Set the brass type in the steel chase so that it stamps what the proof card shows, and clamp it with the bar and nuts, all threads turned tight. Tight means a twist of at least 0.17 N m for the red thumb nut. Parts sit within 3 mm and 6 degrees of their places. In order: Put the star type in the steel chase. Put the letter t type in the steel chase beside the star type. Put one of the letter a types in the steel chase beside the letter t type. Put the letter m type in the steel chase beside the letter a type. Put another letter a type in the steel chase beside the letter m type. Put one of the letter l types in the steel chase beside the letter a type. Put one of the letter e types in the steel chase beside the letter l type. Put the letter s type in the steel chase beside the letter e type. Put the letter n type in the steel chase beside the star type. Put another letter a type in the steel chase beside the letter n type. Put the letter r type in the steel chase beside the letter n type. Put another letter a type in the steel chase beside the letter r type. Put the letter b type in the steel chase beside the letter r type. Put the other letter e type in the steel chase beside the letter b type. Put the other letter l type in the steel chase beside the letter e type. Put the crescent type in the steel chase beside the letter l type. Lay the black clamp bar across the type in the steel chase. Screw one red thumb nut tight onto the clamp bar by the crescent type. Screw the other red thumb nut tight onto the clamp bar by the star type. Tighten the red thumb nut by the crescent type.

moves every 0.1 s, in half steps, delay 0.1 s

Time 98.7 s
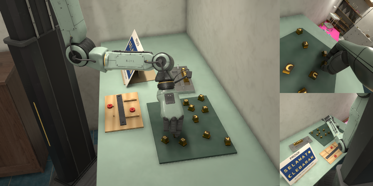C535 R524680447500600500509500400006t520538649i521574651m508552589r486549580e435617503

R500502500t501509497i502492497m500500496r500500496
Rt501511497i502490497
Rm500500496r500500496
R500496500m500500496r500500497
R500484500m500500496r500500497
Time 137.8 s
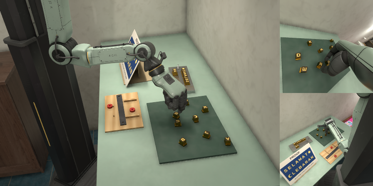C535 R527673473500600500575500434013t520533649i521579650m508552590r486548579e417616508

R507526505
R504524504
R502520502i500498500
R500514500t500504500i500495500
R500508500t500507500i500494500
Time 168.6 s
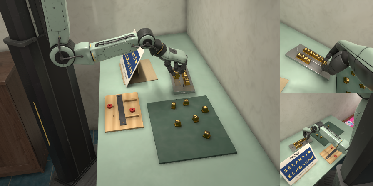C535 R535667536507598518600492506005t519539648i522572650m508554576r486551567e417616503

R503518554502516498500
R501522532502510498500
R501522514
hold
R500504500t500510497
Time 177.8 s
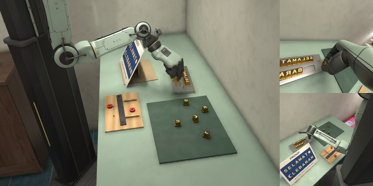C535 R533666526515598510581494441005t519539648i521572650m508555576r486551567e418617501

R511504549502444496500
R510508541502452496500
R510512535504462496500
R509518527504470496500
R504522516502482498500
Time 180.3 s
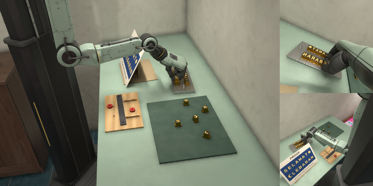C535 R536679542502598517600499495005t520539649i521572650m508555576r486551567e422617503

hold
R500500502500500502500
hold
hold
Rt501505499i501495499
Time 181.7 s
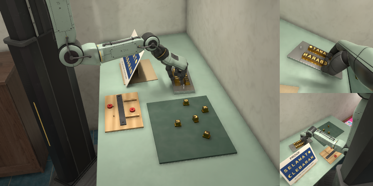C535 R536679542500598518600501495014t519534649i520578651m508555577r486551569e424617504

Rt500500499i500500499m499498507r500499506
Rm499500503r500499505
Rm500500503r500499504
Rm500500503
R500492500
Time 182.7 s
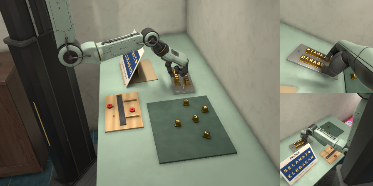C535 R537672540500598518600501493014t519533648i520579650m508552589r487549579e423617504

R512480398500516500500
R513490390500518500500
R513496390498518500500
R513498388498518500500
R513502388498518500500
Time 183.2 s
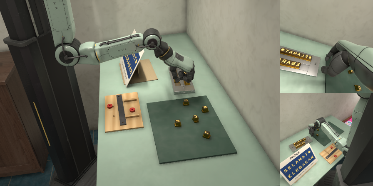C535 R540666513503598518598501479014t519533648i520579650m508552589r487549579e422617505

R515502388498520500500
R515500388498520500500
R513500388498518500500
R515502388498518500500
R515502388498518500500
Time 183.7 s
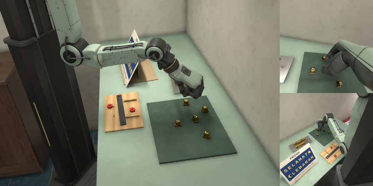C535 R545666482506598518593501463014t519533648i520579650m508552589r487549579e430617505

R513500390496518500500
R513500392496518500500
R512504400498518500500
R511506412498516500500
R511510429498512500500
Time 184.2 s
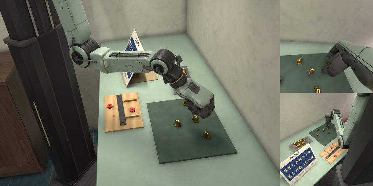C535 R549667453509598517585501448014t519533648i520579650m508552589r487549579e441616498

R509516445498508500500
R504520463498506500500
R504522481498504500500
R501518494
hold
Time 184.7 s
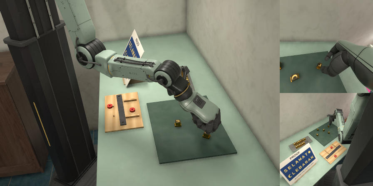C535 R551671439509598516581502442014t519533648i520579650m508552589r487549579e447615492

hold
hold
R505508508
R510518515
R510524515
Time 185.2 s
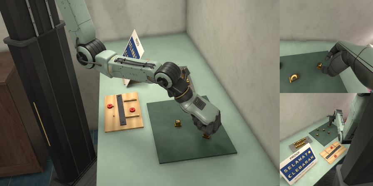C535 R552673440510598515581501441014t519533648i520579650m508552589r487549579e448615492

R507522509
R503520506
R502516502i500499500
R500512500t500504500i500496500
R500506500t501507500i501492500
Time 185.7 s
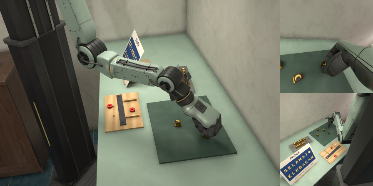C535 R553679442509598515581502441014t519533648i520579650m508552589r487549579e448615493

Rt500510500i501490500
R500502500t500501500i500498500
Rt501503499i501497498m500500498r500500498
Rt501507498i501493497m500500496r500500496
Rt501508498
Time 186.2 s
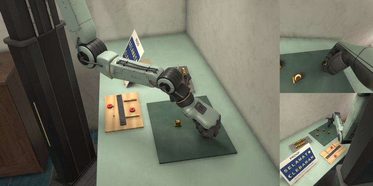C535 R553680442510598515581501441006t519537648i521573650m508552589r487549579e448614493

Rt501508498i501492498m500500496r500500497
R500496500t501509498m500500496r500500497
R500484500m500500496r500500497
R500468502i501492498m500500496r500501497
R497452514500498500500m500500496r500501497
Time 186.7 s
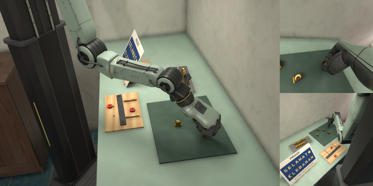C535 R553678442509598515581501441005t520539648i521572650m508553582r487549573e448615493

R493446535500494500500
R489456567498488498500m500500497r500501497
R486472598498482496500
R481488612500480498500m500501498r500501498
R482496616500480498500
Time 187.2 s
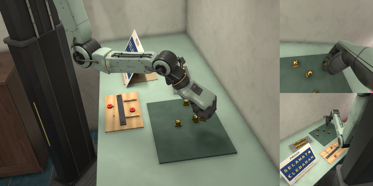C535 R551667456510598514586499448005t520539648i521572650m508553577r486550569e440616499

R484500616500480496500
R482500616502478496500
R482500618502478496500
R482500616502478496500
R482500616502478496500
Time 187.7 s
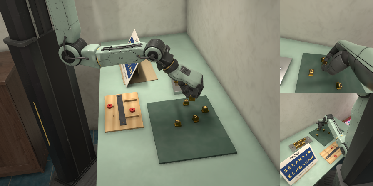C535 R545666488510598515594496466005t520539648i521572650m508554576r486551568e426617506

R482502616502480498500
R481502614502480498500
R483502610502480496500
R484504600502480496500
R487506588502484498500
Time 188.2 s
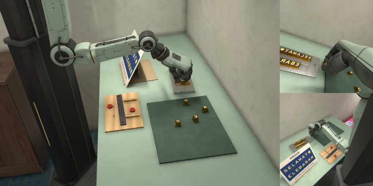C535 R539666519510598516598492484005t520539648i521572650m508554576r486551568e417617504

R491514571504488498500
R493520553504490498500
R495524531502492500500
R497524512
R500512504
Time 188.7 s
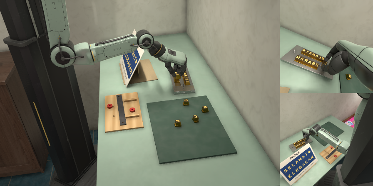C535 R536670536510598517599491495005t520539648i521572650m508554576r486551568e417616502

hold
R500500500
hold
hold
R500502500
R500506500
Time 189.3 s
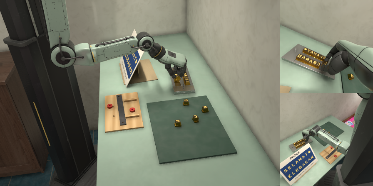C535 R536672537510598518599491495005t520539648i521572650m508554576r486551568e417616502

R500510502
R500510502
R498510500
R498510500
R500510500
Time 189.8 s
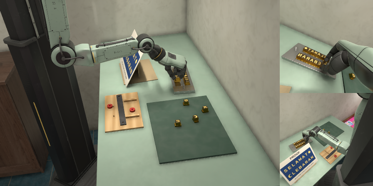C535 R536675537510598518599491495005t520539648i521572650m508554576r486551568e417616502

R500510500
R498508500500500502500
R496508500500500504500
R502506502499500508500
R504508502499500512500
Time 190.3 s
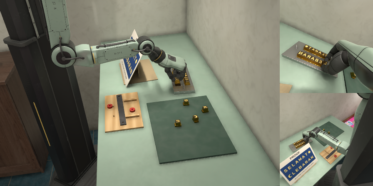C535 R536677537508598518600492495005t520539648i521573650m508554576r486551568e417617502

R504508504501500512500
R504506504501500510500
hold
R500500502
hold
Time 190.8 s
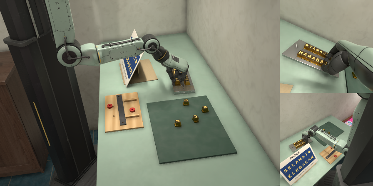C535 R536679538500598518600501495005t520539648i521572650m508554576r486551568e423617504

hold
Rt501506498i501494498r500501499
Rt500502499i500498499r500501500
Rt500499500i500501500r500499500
Rr500499501
Rt500499500i500501500
Ri500501500
Rt500497500i499503500
Rt500496500i499503500
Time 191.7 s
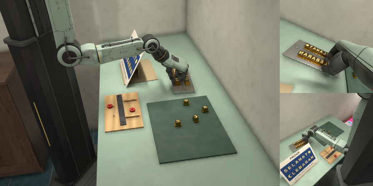C535 R536679538500598518600501495008t519537648i521575650m508554576r486551568e423617504

Rt501497500i500503500m500500502r500500501
Ri500502500m500501505r500498506
R500498500m500500506r500498507
R500486500m500498508r500498508
R500470496500498500500m500499507r500500505
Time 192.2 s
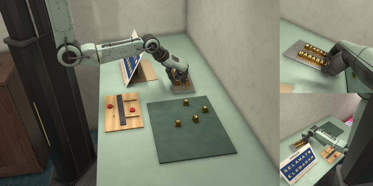C535 R536679538500598518600501495013t520534648i521579650m508554582r487549575e423617504

R502456484498490500500m500499505r500500504
R505452471498478500500
R508462459498470500500m500500502
R511478451496464498500
R511486447496460498500
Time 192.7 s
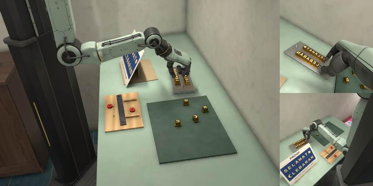C535 R537668531497599516599500513013t520534648i521579650m508552588r487548579e424617505

R510490443496458500500
R512494438496456498500i500501500
R512496435494452499500
R511498431494448499500
R514500424496444496500
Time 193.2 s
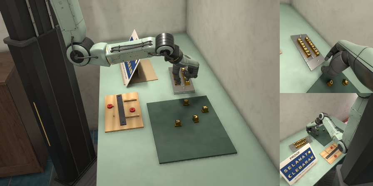C535 R541666514494599510584500554013t520534648i521579650m508553589r487548579e435617504

R514500420496442496500
R514500416494440497500
R514500416494438497500
R514500416496438496500
R514500418498440496500
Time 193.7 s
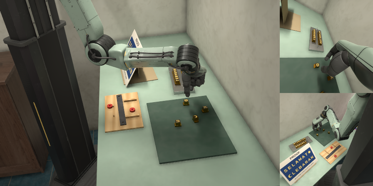C535 R545666491496600503542499591013t520534648i521580650m508553589r487548579e457612494

R512500422498442496500
R511502431498448496500
R510506439498456498500
R507512451496464498500
R506516463498472498500
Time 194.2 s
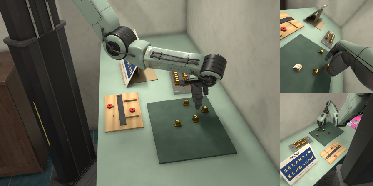C535 R549667471500600501494499600013t520534648i521580650m508553589r487548579e479600480

R504520479498484498500
R501518490498494500500
R498512498498498500500
R500502500
hold
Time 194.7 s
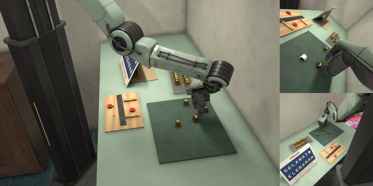C535 R549672467500600500483500599013t520534648i521580650m508553589r487548579e485595476

hold
R494508499
R490518499
R490526499
R492528499
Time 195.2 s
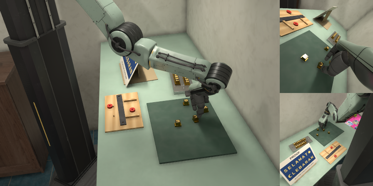C535 R548674467500600500483500599013t520534648i521580650m508553589r487548579e484596476

R496522500
R500518500i500499500
R500512500t500504500i500495500
R500506500t500507500i501492500
Rt500510500i501490500
